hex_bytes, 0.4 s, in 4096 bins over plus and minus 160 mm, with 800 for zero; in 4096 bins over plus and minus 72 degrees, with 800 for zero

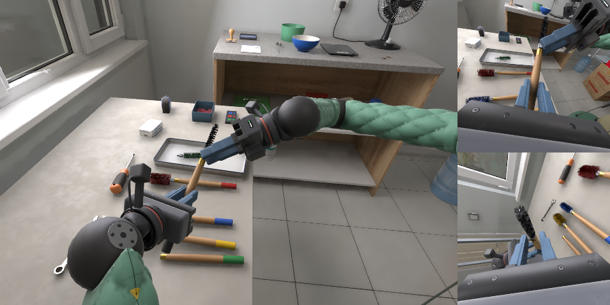R -28 332 437, -90 40 -18, 26 82 50, 24. L -68 378 365, 36 37 86, 92 0 -38, 16. Camera 577, 3 59 81, 100 -4 0

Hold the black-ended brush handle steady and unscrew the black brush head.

7F57BD7FB5EC8059AEC8F7F77FD7F4800800800FF9
